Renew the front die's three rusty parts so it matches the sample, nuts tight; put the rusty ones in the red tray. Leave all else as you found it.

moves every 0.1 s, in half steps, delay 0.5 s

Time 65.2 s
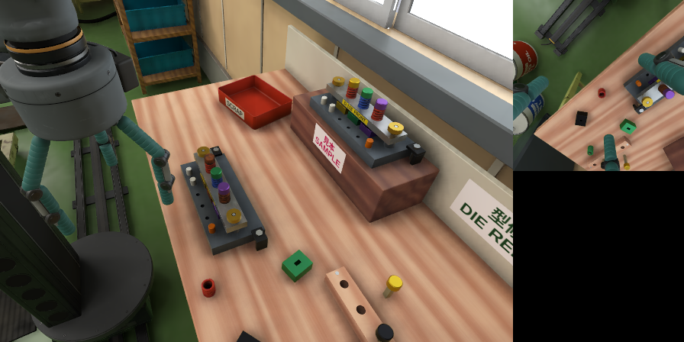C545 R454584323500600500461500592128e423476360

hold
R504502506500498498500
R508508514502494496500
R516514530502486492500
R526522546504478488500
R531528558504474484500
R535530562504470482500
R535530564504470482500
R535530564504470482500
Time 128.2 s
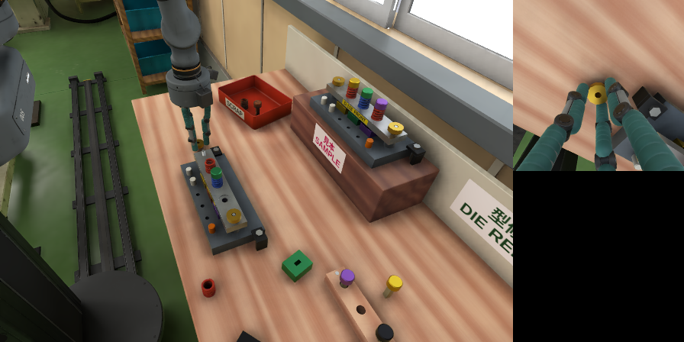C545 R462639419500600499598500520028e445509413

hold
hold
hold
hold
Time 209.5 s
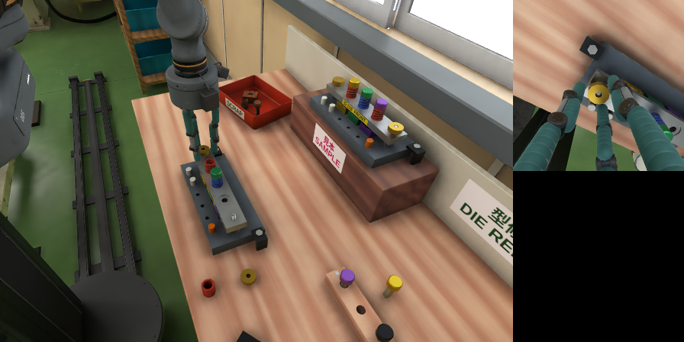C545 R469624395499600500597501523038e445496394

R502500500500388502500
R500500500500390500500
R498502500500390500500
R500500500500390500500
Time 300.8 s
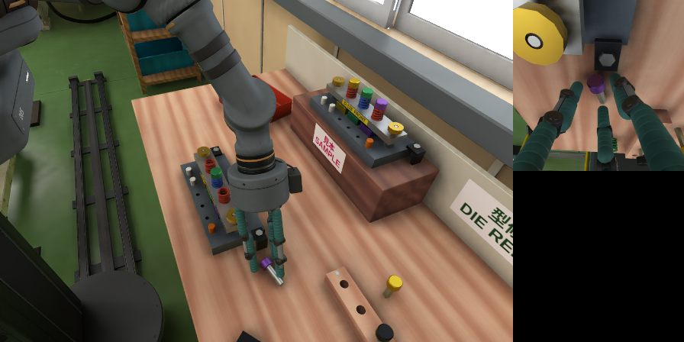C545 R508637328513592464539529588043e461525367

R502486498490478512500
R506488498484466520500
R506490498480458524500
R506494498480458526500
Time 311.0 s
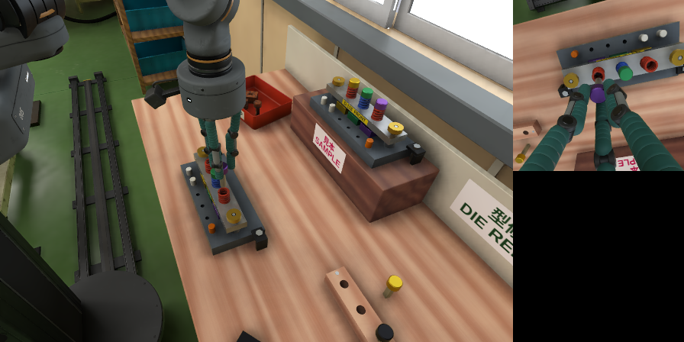C545 R484605360500600500420500560023e453481368

R502504496e496504502
R502510496
R500520498
R500528500
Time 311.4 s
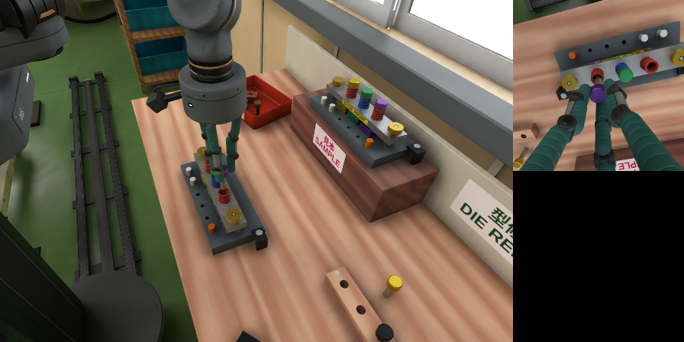C545 R484606360499600501420499561023e455483367

R500534500
R500534500
R500526500
R500516500
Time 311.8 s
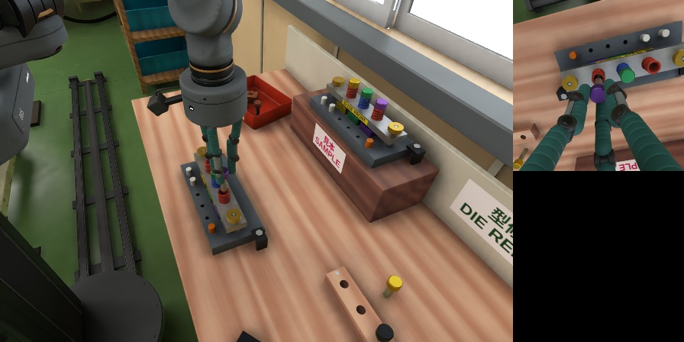C545 R485608360499600501420499560023e455484367

R500506500
hold
hold
R500506500
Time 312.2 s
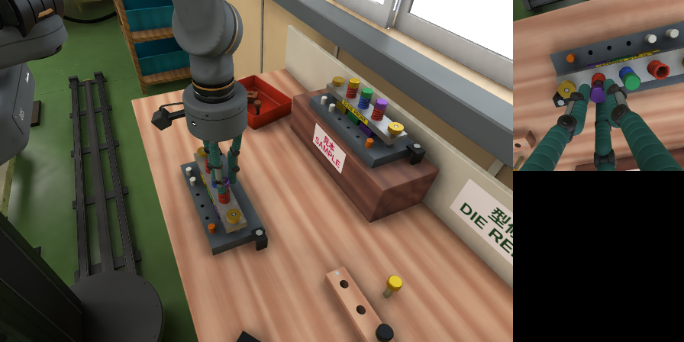C545 R485615360499600501420499561023e459488366

R500510500
R500512500
R500510500
hold
hold
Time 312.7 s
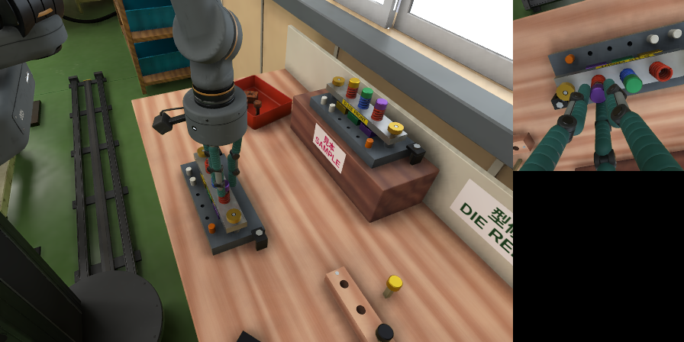C545 R485616360500600501420499561023e460490366

R500502498500500500519
hold
hold
R500500500
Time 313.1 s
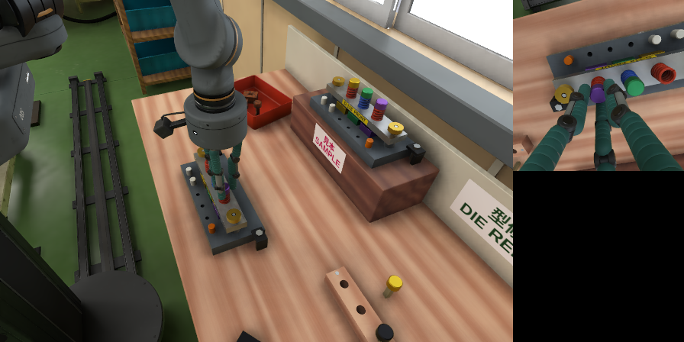C545 R485619360499600501420499561023e461491366

hold
hold
hold
hold
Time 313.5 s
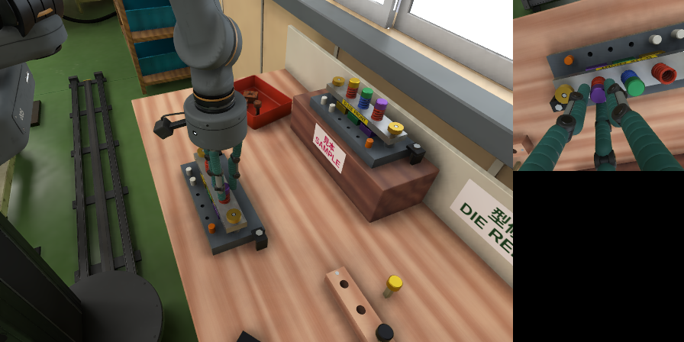C545 R485619360500600501420499560030e461491365

R500490500
R500480500
R500468500
R500462500
R500468500
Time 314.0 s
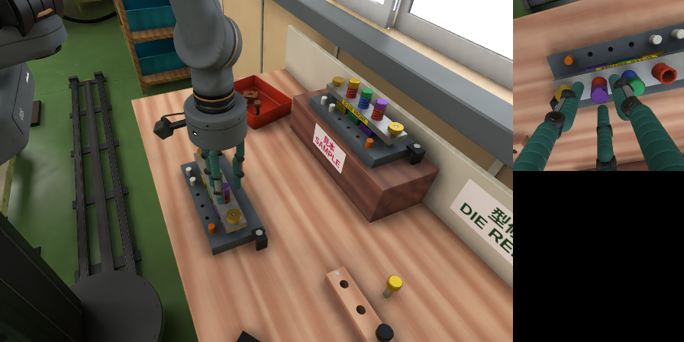C545 R485619360500600501420499561042e461491365

R498482500
R500492500
hold
R500500500
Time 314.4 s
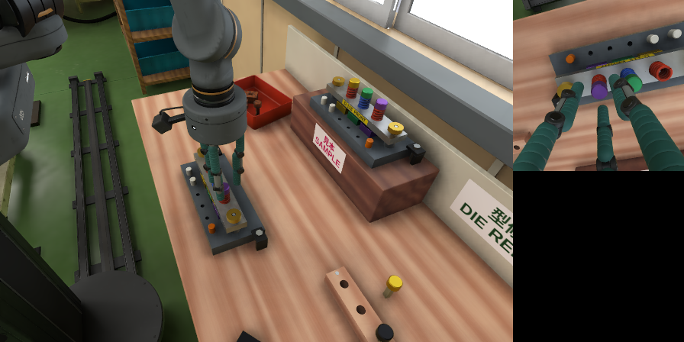C545 R485615360500600501420499560042e459488366

hold
B500499500
B500493500
B500482500
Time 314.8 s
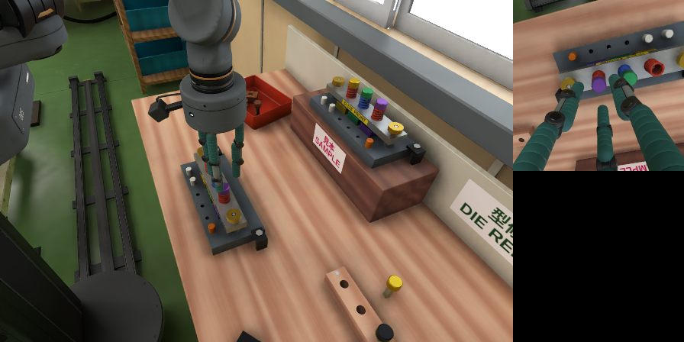C545 R485610360500600501420499560042e456485367

B500468499
B500456499
B501446499
B501440499
B500436499
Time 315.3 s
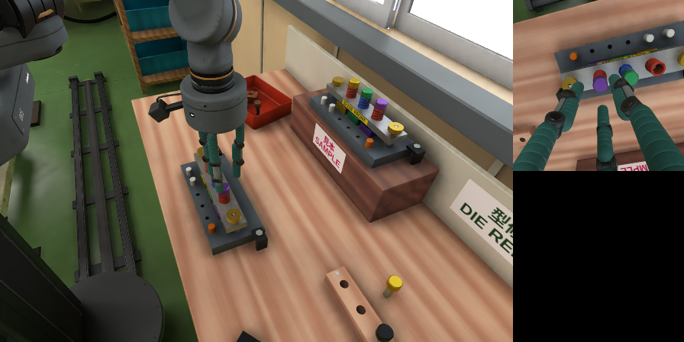C545 R485610359500600500420500560042e457485366

B500437499
B500440499
B500445499
B501453499
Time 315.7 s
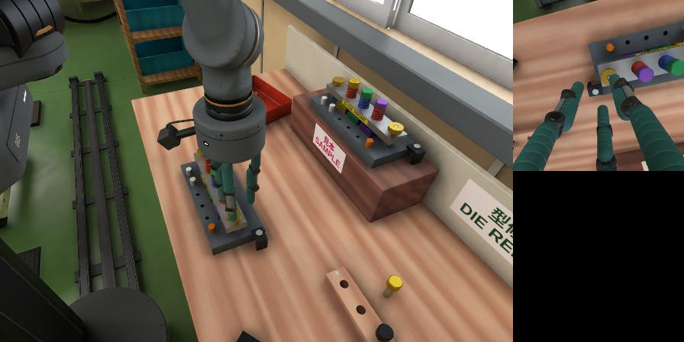C545 R493610340500600501421499561042e464485350

B501464499
B500477500
hold
hold
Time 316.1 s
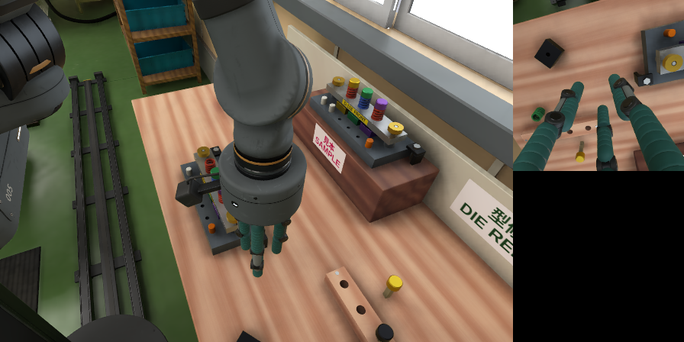C545 R504610314500600501421499561042e474485325

hold
hold
hold
hold
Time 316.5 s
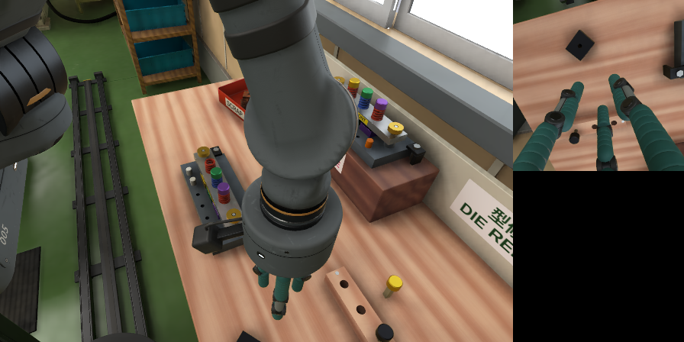C545 R510610301499600501421499561042e481485309

hold
hold
R514502504
R532504508
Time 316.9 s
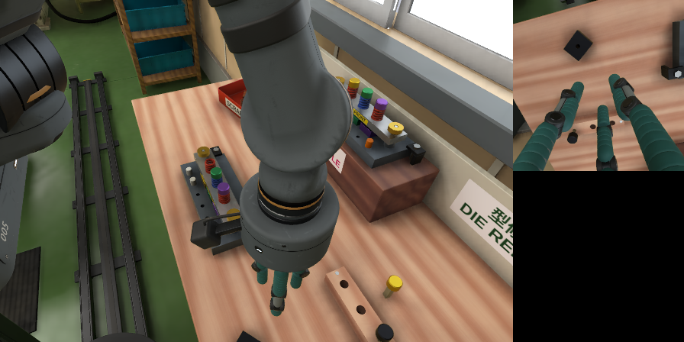C545 R509610302500600501421499561042e481485310

R560508515
R582512521
R596512525
R598512527500498498500
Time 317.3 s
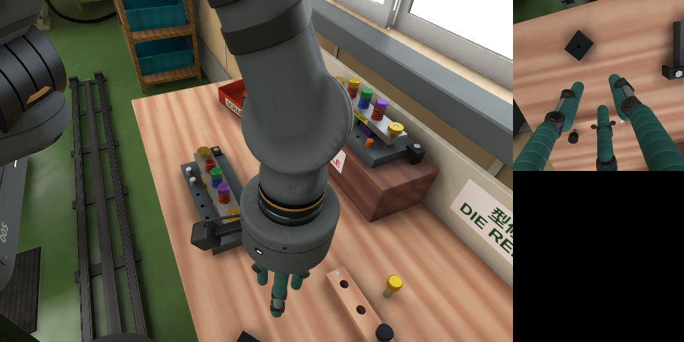C545 R509610302500600501421499561042e481485310

R600512527
R600514525
R600516525
R596518525
